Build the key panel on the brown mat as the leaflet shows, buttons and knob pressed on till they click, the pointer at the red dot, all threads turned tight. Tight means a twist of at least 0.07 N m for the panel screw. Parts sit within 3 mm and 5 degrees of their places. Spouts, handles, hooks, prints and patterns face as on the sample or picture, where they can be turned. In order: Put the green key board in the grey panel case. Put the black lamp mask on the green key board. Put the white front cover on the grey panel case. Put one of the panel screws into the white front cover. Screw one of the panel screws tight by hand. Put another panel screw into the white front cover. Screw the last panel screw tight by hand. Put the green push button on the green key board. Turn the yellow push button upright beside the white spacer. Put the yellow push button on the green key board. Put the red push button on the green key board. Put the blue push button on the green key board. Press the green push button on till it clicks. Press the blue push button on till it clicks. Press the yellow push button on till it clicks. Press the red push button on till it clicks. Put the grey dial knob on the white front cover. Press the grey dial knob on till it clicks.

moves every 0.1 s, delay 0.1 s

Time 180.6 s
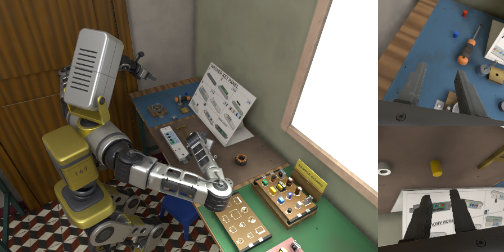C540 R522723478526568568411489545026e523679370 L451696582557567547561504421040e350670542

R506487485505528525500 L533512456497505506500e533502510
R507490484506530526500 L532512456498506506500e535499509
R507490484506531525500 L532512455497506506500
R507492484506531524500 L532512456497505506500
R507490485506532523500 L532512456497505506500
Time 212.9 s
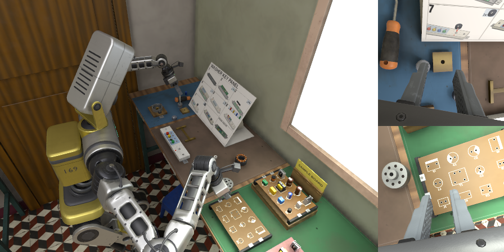C540 R535709392540590516537500407026e484673318 L490710569543590501525488404035e396666554

L511515553505476502500
L511517552506476501500
L511521550506477500500
L509523544506481499500
L507523535505485498500
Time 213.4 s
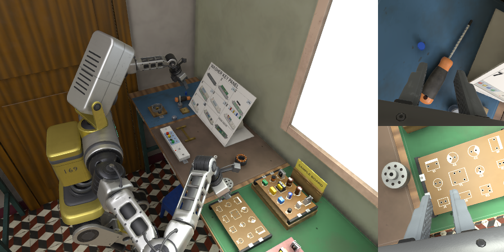C540 R535709392540590516537500407026e484673318 L496718597534591525564497423038e412666553

L505519523504490499500
L503513513502494499500
L502507506
L500503502
L500501500501500500500
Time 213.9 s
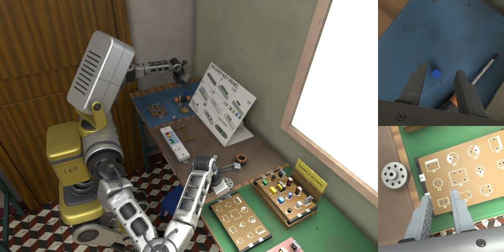C540 R535709392540590516537500407026e484673318 L498726608530589535577499436038e421670550

hold
hold
L500503501500500500497
L500508501
L500514501
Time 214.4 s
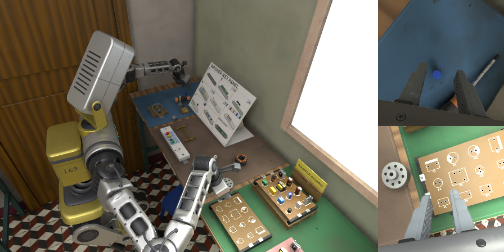C540 R535709392540590516537500407026e484673318 L498726608530588536577500436038e421670550

L499516502
L499515501
L500512500500500500497
L500508500
L500505500500500500497
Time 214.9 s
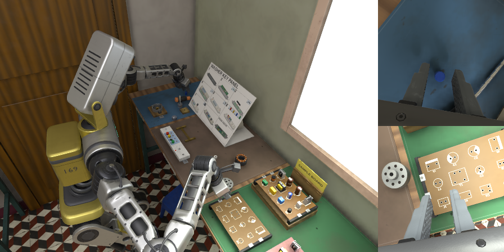C540 R535709392540590516537500407026e484673318 L498734609530588536577500436032e422673550

hold
L500501500500500500497
hold
hold
L500500500500500500497
